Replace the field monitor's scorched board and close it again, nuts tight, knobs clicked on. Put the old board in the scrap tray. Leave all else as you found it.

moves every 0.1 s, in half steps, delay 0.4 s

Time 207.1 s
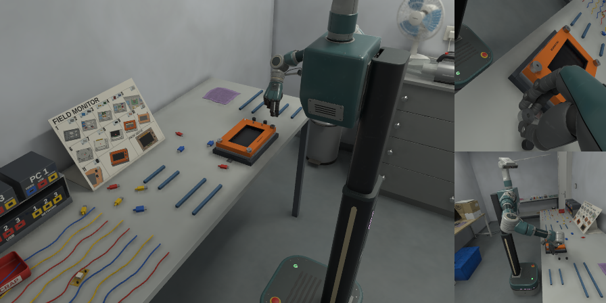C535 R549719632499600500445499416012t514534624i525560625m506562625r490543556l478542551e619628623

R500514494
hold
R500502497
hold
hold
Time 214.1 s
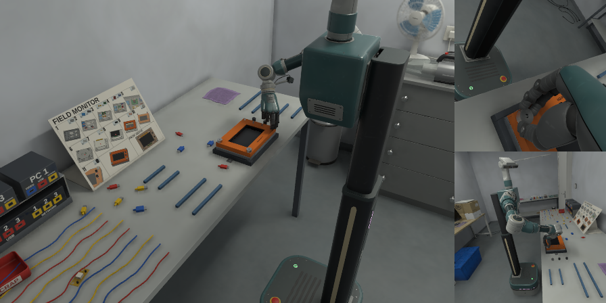C535 R542715606499600499531500405012t515533624i524560625m506561626r490542556l478541552e603636624

R501498496500388500500t501500500i500500501m500500501e460490501
Rt500499500i500501500m500501500e472478507
R501500499501524499500t500499499i500502499m500502499
R501500499500590500500t499499499i500502499m500502499
R501500499500612500500t500498500i500503500m500503500
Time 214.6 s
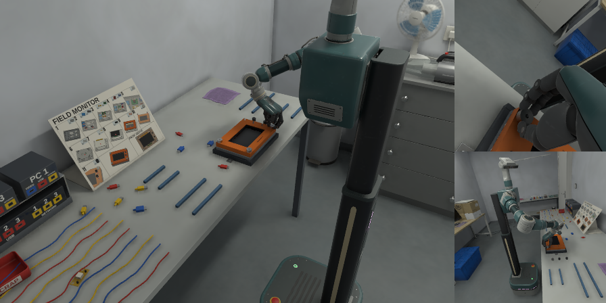C535 R542715606499600499599501488014t515531625i524560626m506562626r490543556l478542551e589638624

R501500499500614500500t500496500i500505500m500504500r500498504l500498503
R503498497500614500500m500503500r500499503l500499503
R503498497500614503500t501498500i500502500r500498507l500499503
R500498497500614503500t501500500r500500504l501498504
R500498497499614501500r500500504
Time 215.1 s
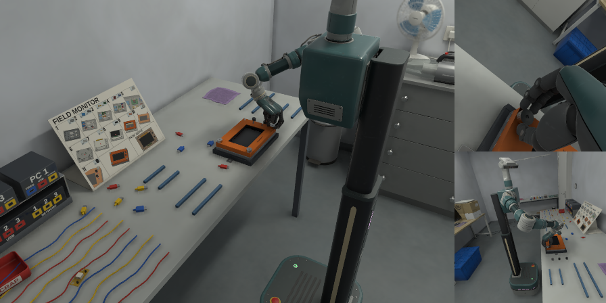C535 R542715606500600500580500439020t514529624i524564625m506565626r490543556l478542551e595637625

R500498497499614501500r500500502l501499503
R501498499501614501500t500504500i500495500m500495500r500499503l500500503e580448490
R503498497501614501500
R500498497500590503500t500504500i500495500m500495500
R500498497500546503500t500503501i499500500m500500499
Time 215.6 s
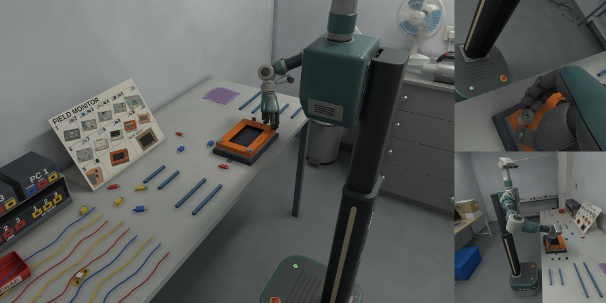C535 R542715607500600500489500401025t515527624i524567625m506567625r490541563l479539557e615630624

Rt500503500i500501500m500500499
Rt500504500
R500498497
R500498497500474500500t500506498i499496499m500497499r500500499
R500498497500432500500t500511496i499493498m500494498r500500497l501500497
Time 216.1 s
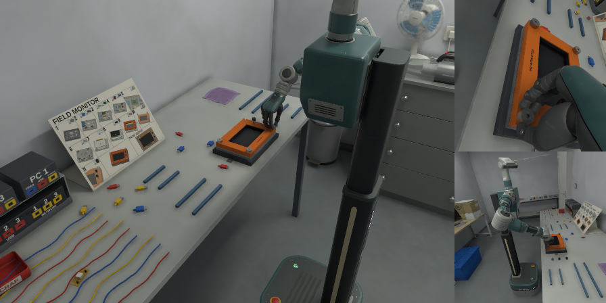C535 R542715607499600500426500432017t515531625i524563626m506565625r490540566l478539559e626622622

R498500496500400500500t501514495i499491497m499492497e442542512
R498498496500388500500t501515495i499491497m499492497r500500497
R498498496500386500500t501516495r500500497l501501497
R498498496501388499500m500493497
R498498496501388499500t500516494r500500497l500500498e417528504
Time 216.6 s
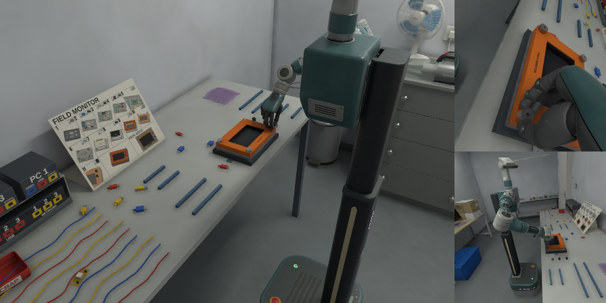C535 R542715607498600500460499408013t516534624i524562625m506564625r490540563l479539557e619627623

R500498494501386499500r500501497l500500498
R501498496501386499500
R501498496501386499500
R501498496501386499500t500508498i499496499m500497499e449504499
R501498496501386499500t501500500i500501500m500500501r500499501l500500501
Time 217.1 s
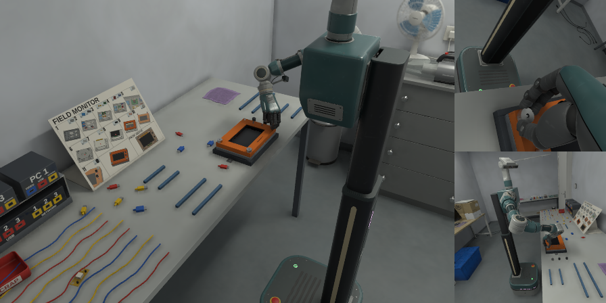C535 R542715607498600499558500419013t516534624i524561625m506563625r490540559l479540554e599636625

R501498496501436499500t500499500m500501500e473482505
R503498497501524499500t500499500i500502500m500502500
R501500499500588500500t499499500i500502500m500503500
R503500500500612500500t499498500i500503500m500503500e541496503
R503500500501614501500i500502500m500501500
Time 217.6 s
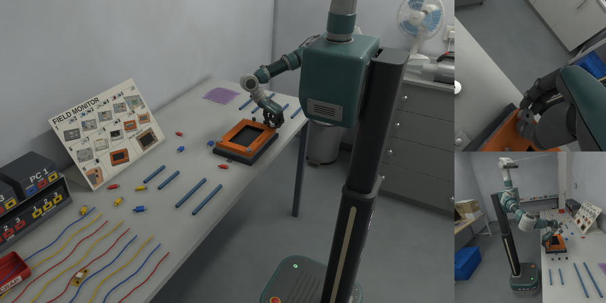C535 R542715606500600499600500496016t517532624i524562625m506563625r491540559l479540553e587636624

R503498497501614501500m500499500
R503498497500614500500t500498500m500499500r500500502l500500502
R501498499499614501500t499498500i500501500m501500500l500499504
R500500497499614501500t499498500r500500502
R501498499501614501500m500501500r500500502l500500503
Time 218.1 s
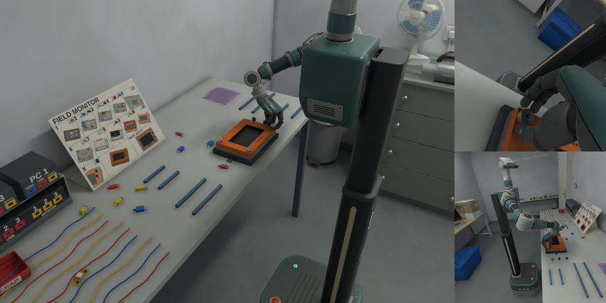C535 R542715606499600500566500425021t516530624i524565625m506566625r491540559l479540554e598634625

R501498499501614501500t500505500i500496500m500495500r500500505l501500503
R501498496501614501500m500495500
R501498496499590501500t500505500i500496500m500495500
R501496499500546503500t500505500i500501500m500501500
Rt501506498i499498499m500496498r499500499l500500499
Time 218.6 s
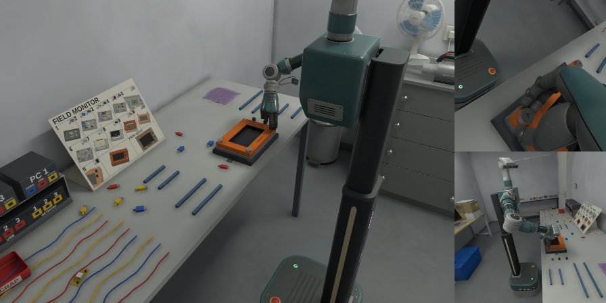C535 R542715607500600500460500409022t515528624i524565625m506565625r491540563l479539559e619627623

Rt501512496i499494498m499492496r500500497l500500497
Rr500500497
R500498497500476500500r500500497l501500497
R500498497500432500500m500493498r500500497l501501497
R498498496500400500500r500500497e438540514
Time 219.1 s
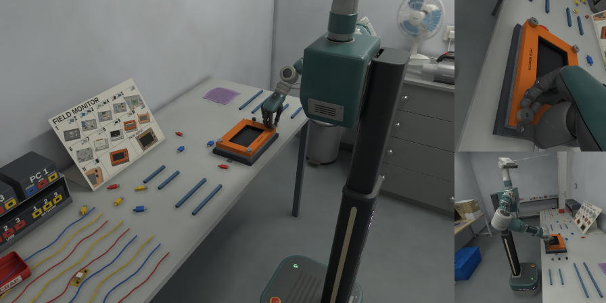C535 R543715607499600500427500432015t515533624i524564625m507564626r490540565l479539559e626622622

R498498496500390500500r500500497l500500498
R500498497500388500500t501512496i499494498r500500497l500500498
R501498496501386499500t500514495i498493498m500493497l500500498
R501498496501386499500t501516495i498492498m500492497r500501498l500501498e419528504
R501498496501388499500t501517494
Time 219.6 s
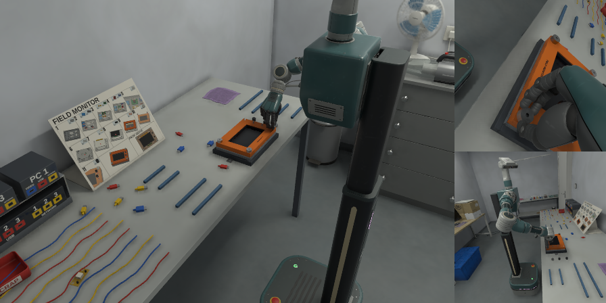C535 R542715607498600500470499405014t516533624i524563625m506562625r490540560l479540555e615629624

R501498496501388499500r499501499l500501499
R503498497501388499500r499501499l500501499
R503498497501388499500t500509498i500496499m500496499r500501500e449502499
R503498497501388499500t500501500i500501500m500501500r501500500l500499500
R501498499501436499500t500499500l500499501
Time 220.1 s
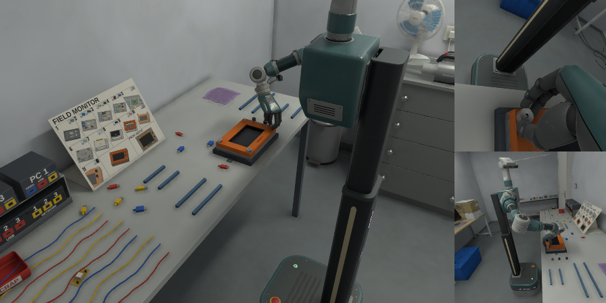C535 R542715606498600499566500425014t516533624i523562625m506561625r491541557l479541552e595636625

R501500499500524500500t500499500i500502500m500502500
R501500499500590500500t500499500i500502500m500502500
R501500499500612500500t500498500i500503500m500503500
R501500499500614500500t500498499i500501500e551490504
R501498499500614500500m500502500r500499501
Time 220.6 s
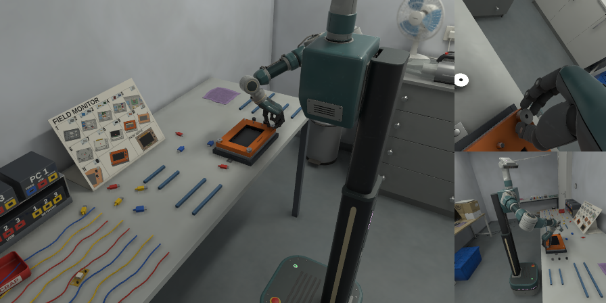C535 R542715606499600499599500485018t516530625i523563625m506563625r491541557l478540552e588637624

R500498497499616501500t500498500i500501500r499499504l501499504
R501498496500616503500
R503498497501614501500r499501505l500500502
R501498499500614500500r500500504l500500502e580456493
R500498497499614501500t500505500i500496500m500495500r500500505l500500504
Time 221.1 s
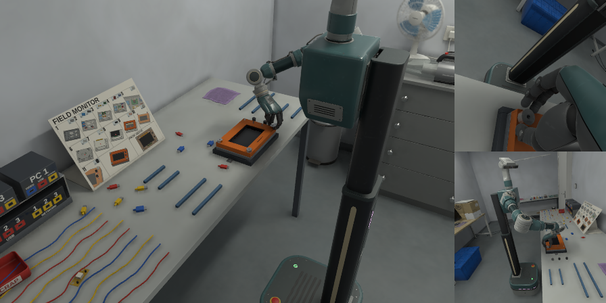C535 R542715606500600499539500408023t516528624i523566625m506566625r491540558l478540553e602635625

R500498497500614503500
R500496497500590503500t499505500i500496500m500494500
R501496499500546503500t499505500i500496500m500500499
R499498499t500502500i500501500
Rt501506498i500498499m500494498r500500499l501500499
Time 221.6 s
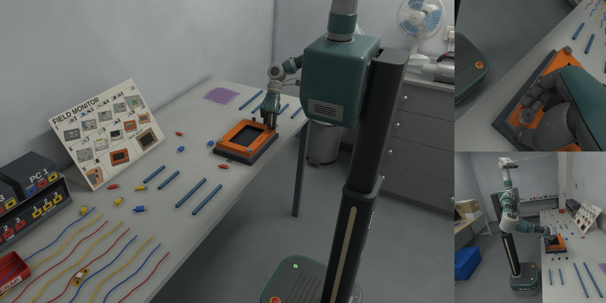C535 R542715607500600500442500419018t516530624i523564625m506564626r490540566l478539559e622624623

Rt502511496i499495498m500491497r500500497l501500497
R500500497500476500500t501512496i499493498
R500500497500434500500r500500497l501500497
R500498497500400500500m499493498r500500497
R500498497500388500500r500500497l500500498e425544513
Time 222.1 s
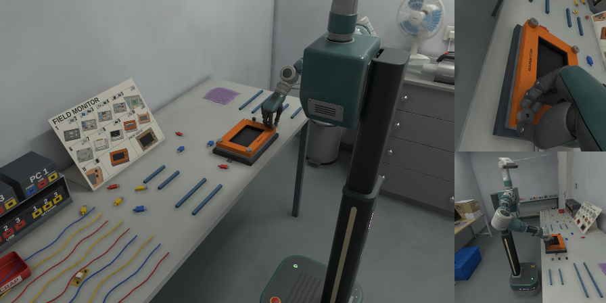C535 R542715607499600500427499432015t515533624i524563625m507563625r490540566l479539559e626622622

R500498497501388499500t500513496i499493498r500500497l500500498
R500498497501388499500t500515495m500493497r500500497l500500498
R501500496501386499500t500516495i498492498m500492497l500501498
R501500496501386499500t500516494r500501498l500501498e424520503
R501498496501388499500
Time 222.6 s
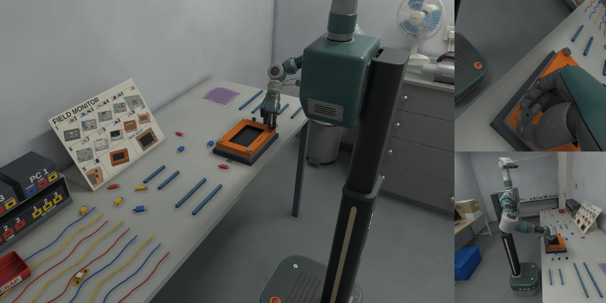C535 R542715607498600499500499400013t517533624i524562625m506561625r490540560l479540554e611631624

R501498496501388499500t499517494r500501498l500501499
R501500496501388499500t499508498i500496499m500496499r500500499
R501500496501388501500t500500501i501500500m500500499r500499501l500500501
R503498497500436500500t500499500i500501500m500501500
R501500499501524499500t500499500i499502500m500502500r500500501e504496501
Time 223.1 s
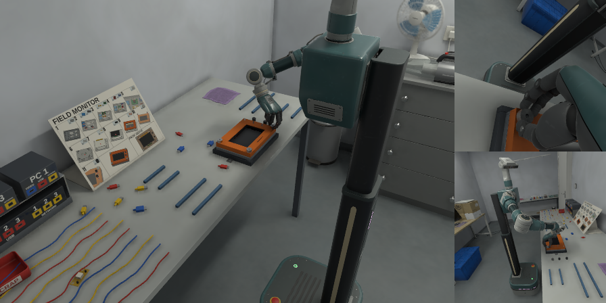C535 R542715606499600499586500449012t517533624i523561625m506561625r490541557l479541552e592637625

R501500499500588500500t500499499i499503500m500503500
R501500499500612500500t500499499i500503500m500503500
R501500499500616500500t500497499i500503500m500503500
R501498499500616500500t500498500i500501500e561486502
R501498499500614500500i500501500m500502500r500500503l500500502
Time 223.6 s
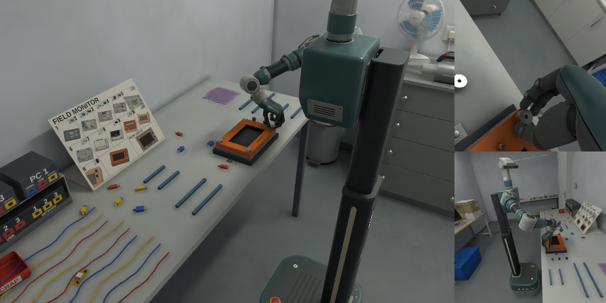C535 R542715606499600499594500467018t516530625i523564625m505563625r491540558l478541553e590637624

R501498499501614501500t499499500r500500504
R503498497500616503500t499499500m501501500r500499503l501498503
R503496497500616503500r500500502l501498503
R500498497499616501500t499504500i500495500m501495500r499500504l500499505
R500498497499614501500m500495500
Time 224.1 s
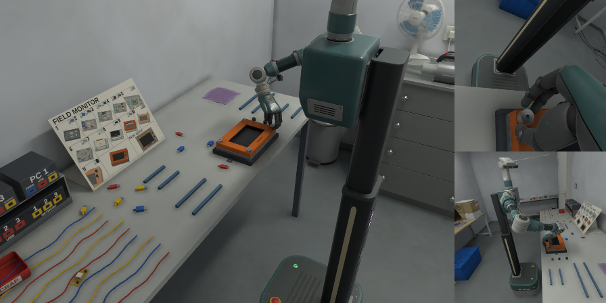C535 R542715606500600500530500405023t516528624i523566625m505566625r491540560l478541554e606634624

R499496499499590501500t500504500i500495500m500495500l500500502
R500496497500548503500t500503500i500495500m500500499
R500498500t500503500i500495500m500500499
Rt500499500i500499500m500498499
R500498500500500500500t501505498i499496498m499494498r500501499l500500499
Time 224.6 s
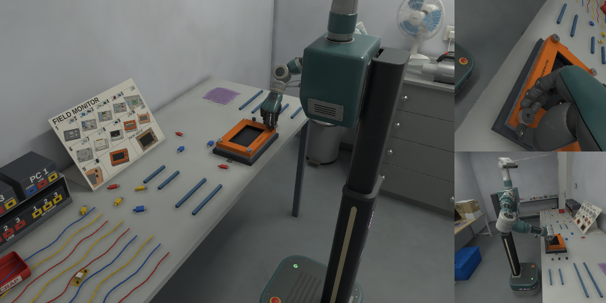C535 R543715606500600500431499428017t515531624i524562625m507564626r490540566l478539560e625623622

Rt501512496i498493497m499491497r500500497l501500497
Rt501516495i498491497m499490497
R500500500500476500500i498491497m500491497r500500497l501501497e485508505
R499500499503432500500r500500497
R499500499503400500500l501500498
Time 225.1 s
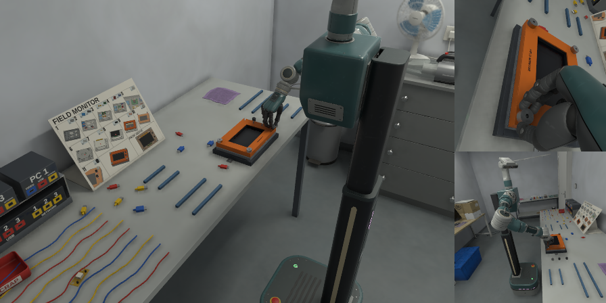C535 R542715607499600500426499432014t515532624i524561626m506563625r490540565l478539559e626622622

R499500499500388500500r500500497l500500498
R500500497499386499500l500500498e418542511
R500500497501386499500
R500498497501386499500i499491497r500501498l500501498
R500498497501386499500
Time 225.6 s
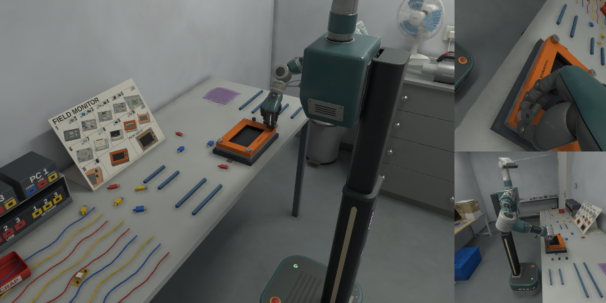C535 R542715607498600500469500405012t516534624i523560625m506562625r490540561l479540555e616630624

R500500497501384499500e428518498
R501500496501386499500r500501499l500501499
R501500496501388499500t500508498i499496499m500496499
R501500496501388499500t500501500i500501500m500501500r500500501l500500501e459498500
R501498496501436499500t500499500r500499501l500499501e470482505
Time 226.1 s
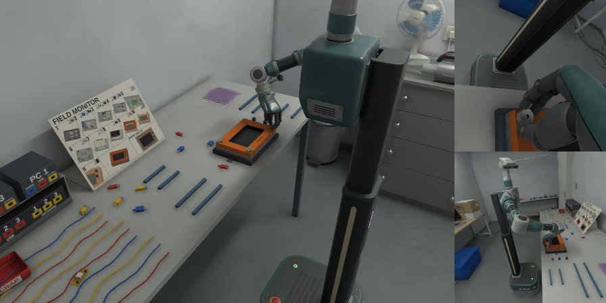C535 R542715606498600499566501425012t516533624i524560625m506562625r490541558l478541552e596637625

R500500497500524500500i500502500m500502500
R501500499500590500500t499499499i500502500m500503500
R503500500500612500500t500498500i500503500m500503500e541494503
R501498499500614500500t500497500i500503500
R500498497499614501500
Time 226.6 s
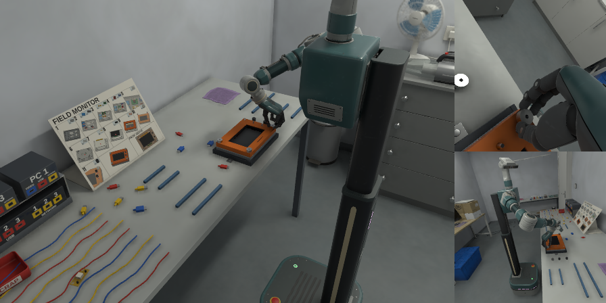C535 R542715606499600500599501485016t516531624i524561625m506563625r490540558l478541552e588635625

R501498496499614501500t500499500i500503500m500501500r500500502l501499502
R501498499500614500500l501498503
R501498499500614500500t500499500r500501504l501499505
R501498499500614503500i499500500r500500504
R500496497500614503500t500504500i499495500m500495500r500500505l500500504
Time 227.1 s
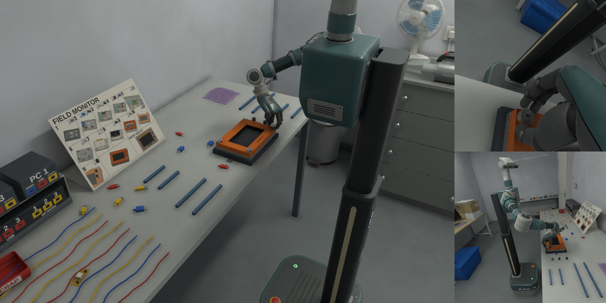C535 R542715606499600500548500412023t515528624i524565625m506566625r490540558l478540552e602633625

R500496497501614501500
R500496497500588503500i500495500m500495500
R500498497500544503500t500503501i500499500m500499500r500500501
Rt500503500m500499499
Rt500504500
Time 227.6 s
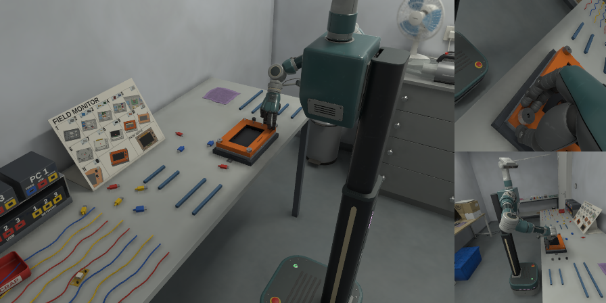C535 R542715607500600500450500414020t515529624i524564626m506564626r490540565l479539559e622624623

Rt500505498i500495499m500495498
R500498497500476500500t501511496i499491497m500492497r500500497l501501498
R500498497500432500500m500492497
R500498497500400500500r500500497l501500497e438540514
R500498497500390500500t500511496r500500497l501500498
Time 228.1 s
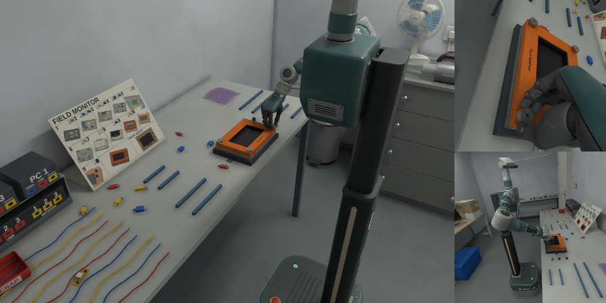C535 R542715607499600500427499432015t515533625i524563626m506564626r490540566l478539560e626622622

R500498497500388500500l500500498
R500498497500386500500t500514496m500493498r500500497l500500498
R500498497501386499500t501516495i498492498m500492497l500500498e418526506
R500498497503388500500t501517495r500500497l500501498
R501498496503388500500l500501498
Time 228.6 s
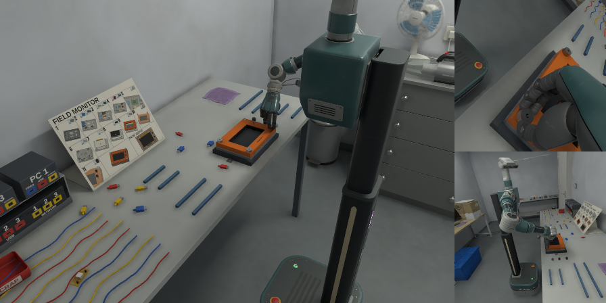C535 R542715607498600499490499401013t516533624i524561625m506562625r490540562l479539556e611631624

R501498496501388499500i499491497m499491497r499501498l500501498
R501498496501388499500t500509498i500496499m500496499r500501500l500500499
R501498496501386499500t500501500i500501500m500501500r500500501l500499501e460498499
R501498496501436499500t500499500i500502500
R501500499500524500500t500499499i499502500m500502500
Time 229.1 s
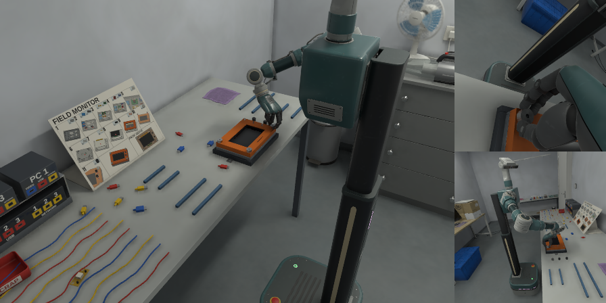C535 R542715606499600499586501449013t516533624i524560625m506562625r490541558l479541553e592637625

R501500499500590500500t499499499i500502500m500502500
R501500499500612500500t500498500i500503500m500503500
R501500499500614500500t500497500i500503500m500503500
R503498497500614500500e562484503
R503498497500614500500i500502500r500500502l501500502
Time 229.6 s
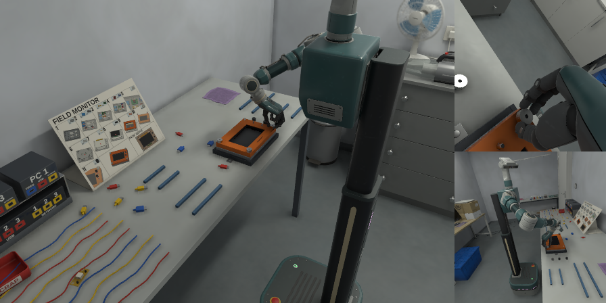C535 R542715606499600499597501476017t516531624i523562626m506564626r490540559l478540553e590637624

R501498499500614503500r500500504l501499502
R501498499500614503500r500500504l501499503
R501498499499614501500r500500504l500500502
R501498496499614501500t499504501i500495500m500494500r500500504l500500504
R500498497501614501500
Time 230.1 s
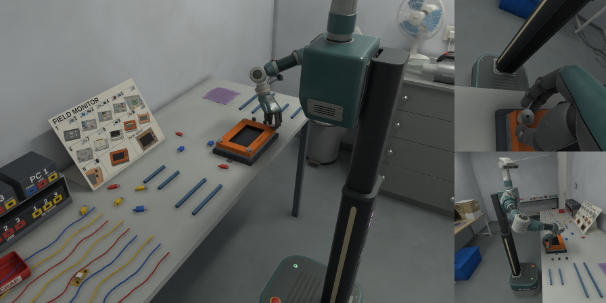C535 R542715606499600500520500402024t516527624i524567625m506567626r490540561l479539555e607633625

R500496497501590501500t500505500i500494500m500494500
R500496497500546503500t500506500i500499500m500499499
Rt500506500
Rt500503499i499496499m500495498
Rt501509496i499492498m500491497r500500498l500501498
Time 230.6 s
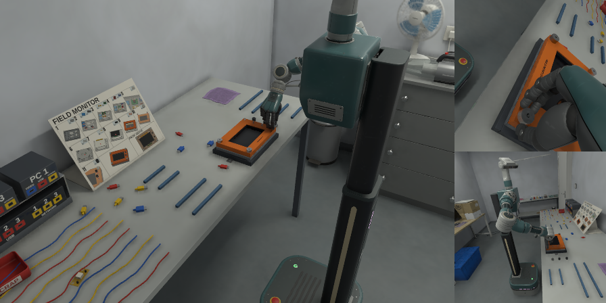C535 R543715607500600500435500424018t515531625i524563626m506564626r491540566l479539559e625623622

R500500497500476500500t501514494i499490497m499489496r500500497l501500497e485506505
R500500497500432500500t501516494l501500497
R499500499500400500500t501517494i498490497m499489496r500500497l501500497
R500498497500388500500t500516495i498492497m500491496r499500497
R500498497501386499500t500517494i498491497m500490496l500500498e418540511
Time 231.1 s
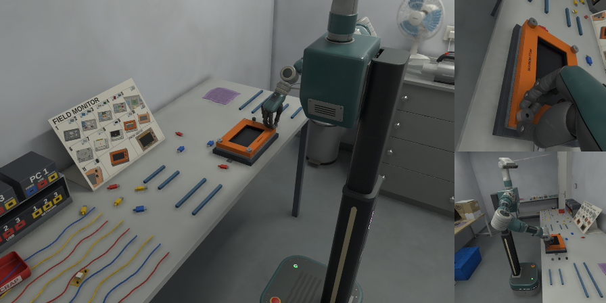C535 R542715607499600500431499428013t516533624i524561626m506563626r491540564l479539558e625622622

R500498497501386499500r500500497l500500498
R500498497501386499500t500518494l500500498
R500498497500386500500r500501497l500501498
R500498497501386499500
R500498494503386500500e439510498
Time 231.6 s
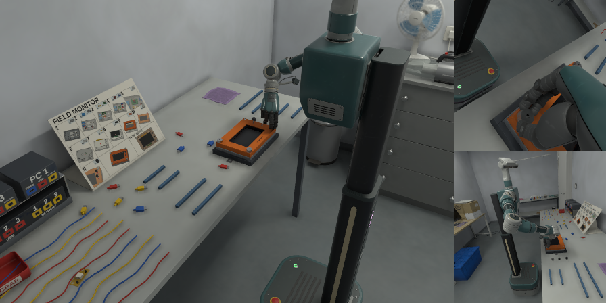C535 R542715607499600499510499401012t516533624i524560625m506562626r490540561l479539555e606633625

R500498494503386500500t500509497i499496498m500495498
R501498496501388499500t500501500i500501500m500501500r500500501
R501498496501436499500t500499500l500499501
R501500496500524500500t500499500i500502500m500502500
R503500497500588500500t499499500i500502500m500502500e524496503
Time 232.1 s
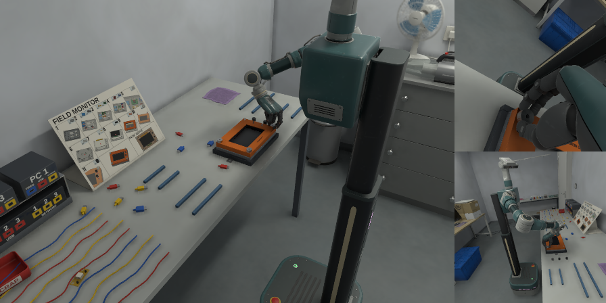C535 R542715606499600499595501468013t516533624i524560625m506562626r490541558l479540552e590637624

R503500500500610500500t499498500i500503500m500503500
R500498500500614500500t500496499i500504500m500503500r500500502l501500502
R503498497500614500500r500500504
R503498497500614500500t500498500l500501504
R503500497500614500500r500500503l500500503e576474497
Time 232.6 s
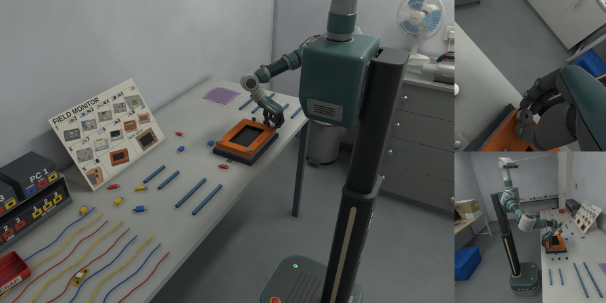C535 R542715606499600499585500448019t515529625i524563625m506565626r490541559l478539553e592637625

R501500499501614501500t499504500i500495500m500494499r500499504l500500504
R501498499501614501500t500505500
R503498497500588503500t500505500i500495500m500495500r500500502
R501498499500546503500t500504500i500495500m500500499
Rt500504500i500495500m500500499
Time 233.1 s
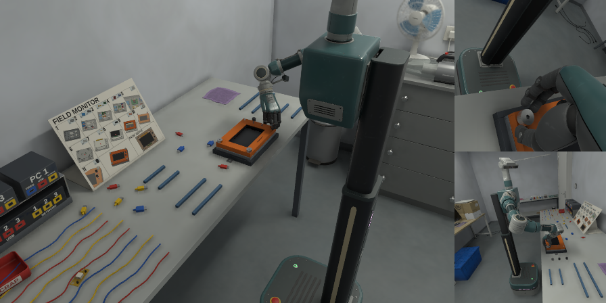C535 R542715606500600500509500400025t515526624i524566625m506567626r490541563l479539557e611632624

Rt499500500i500499500m500498499
Rt500506498i499497498m500494498r500500499l500500499
R500500497500474500500t501512496i498493497m500491497r500500497l500500497
R500500497500432500500t502517494i498491496m499490496l501500497e451524509
R497498497500400500500i498491497r500500497
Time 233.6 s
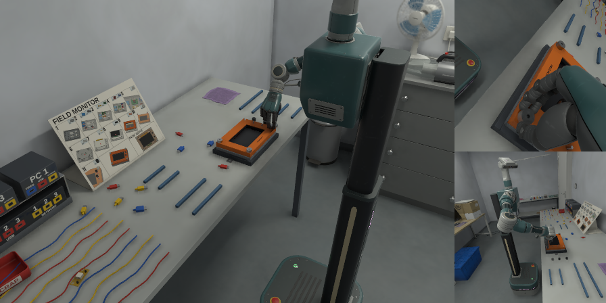C535 R543715607499600500459499409015t515532625i525560626m506565625r490540566l479539560e619627623

R497498497500388500500m500491497r500500497l501501498
R498498496501386499500l500500498
R500498497503386500500t499515495m500492497r500500497l500500498
R501498496501386501500l500500498e432514500
R500498494500388500500r500501497l500501498
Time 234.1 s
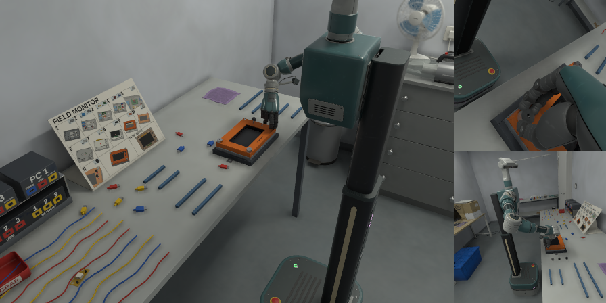C535 R542715607498600499521499402012t517534624i524560625m506562625r490540562l479540556e607633625

R500498494501388499500t499508498i499496499m500496499r500500499l500500499
R500498494501386499500t500501500i500501500m501500500r500500501l500500501e459498500
R501498496501434499500t500499500i500501500m500501500e470482505
R501500496501524499500i500502500m500502500
R503500497500588500500t499499500i500502500m500503500r500500501
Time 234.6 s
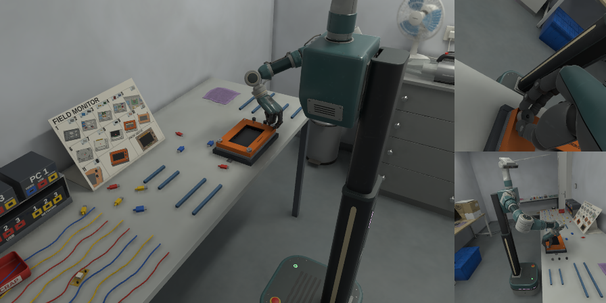C535 R542715606499600499594501467013t517533624i524560625m506562625r491541558l479540553e591637624

R504500498500610500500t500498500i500503500m500503500e544496503
R503500500500612500500t500497500i500503500
R501500499500614500500t500498499i500502500
R501498496501614501500i500502500r500500502l500500502
R503498497501614501500t499499500r499500503
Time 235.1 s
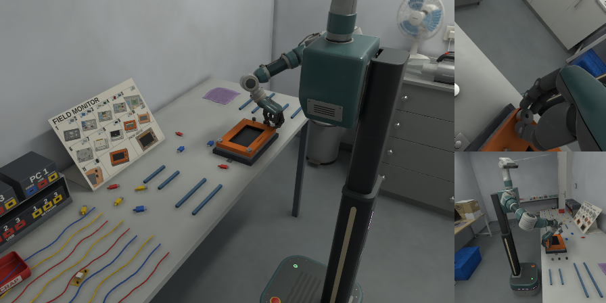C535 R542715606500600499585500448020t517530625i524563625m506566626r491540560l479540554e592635625

R503498497500614503500t498503501i500495500m500494500r499500505l500499505
R501498499500614503500i500495500
R501498499499588501500t499505500i500495500m500494500
R501498499500544500500t500506500i500494500m500499499
Rt500506500i500499500
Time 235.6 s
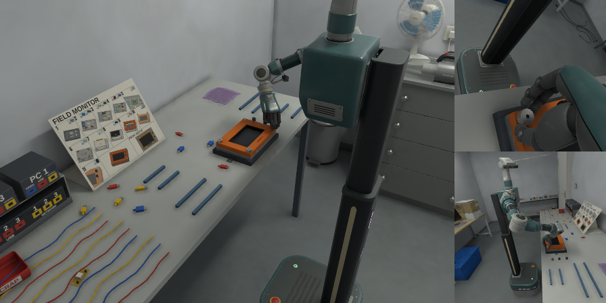C535 R542715607499600500509500400023t516528624i524566625m506567626r490540563l478540556e611631625

Rt501504499i499498499m500494498
Rt501509496i498495497m500491497r500501498l501500498
R500500497501476501500t501514495i498491497m500489497r500500497
R500500497501432501500t502516494i498490497m499490496l501501497e451522509
R500498497500400500500t501517494m499490496r500500497
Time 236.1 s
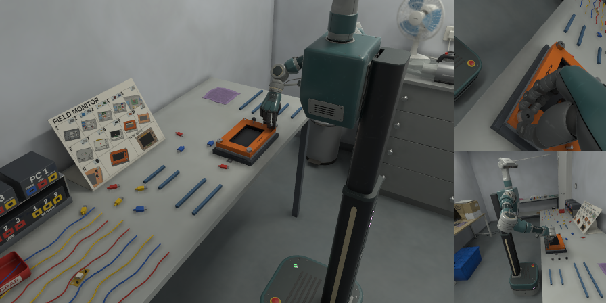C535 R542715607500600500460500408015t515533625i525561626m506564626r490540566l478539560e619627623

R500498497500388500500r500500497l501500498
R500498497500388500500r500500497l500500498
R500498497501388499500r500500497l500500498
R500498494501386499500e429514500
R500498494501386499500r500501497l500501498
